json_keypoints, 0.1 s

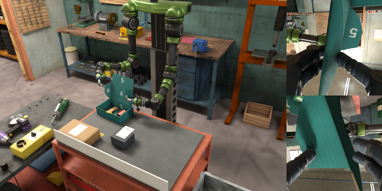R 510 -133 1022, 18 94 -30, -98 20 4, 54, tips 0 -36 145, 12 35 147, -12 35 147. L 515 76 984, -20 -98 -5, 97 -21 14, 3, tips 0 10 143, 12 -10 145, -12 -11 146. Base. Camera 1722 1178 1968, -67 -53 -52, -60 80 -4
{"right": {"points": [488.7, -245.1, 1058.4, 546.5, -140.3, 1020.7, 474.5, -125.4, 1023.5], "thumb": [0.0, -35.9, 145.4], "index": [11.5, 34.9, 146.7], "middle": [-11.5, 34.6, 147.0]}, "left": {"points": [539.1, 193.3, 989.8, 525.8, 73.6, 985.8, 503.7, 78.3, 982.5], "thumb": [0.0, 9.7, 143.4], "index": [11.5, -9.6, 145.2], "middle": [-11.5, -11.0, 145.7]}, "base": [0.0, 0.0, 0.000]}

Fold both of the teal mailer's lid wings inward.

{"right": {"points": [491.5, -223.5, 1059.6, 551.3, -120.0, 1021.9, 481.1, -103.8, 1024.0], "thumb": [0.0, -33.8, 144.9], "index": [11.5, 33.4, 146.2], "middle": [-11.5, 32.1, 146.5]}, "left": {"points": [539.1, 193.1, 990.0, 524.2, 73.7, 985.8, 504.8, 77.9, 982.9], "thumb": [0.0, -14.1, 129.6], "index": [11.5, 12.3, 133.3], "middle": [-11.5, 12.9, 132.7]}}
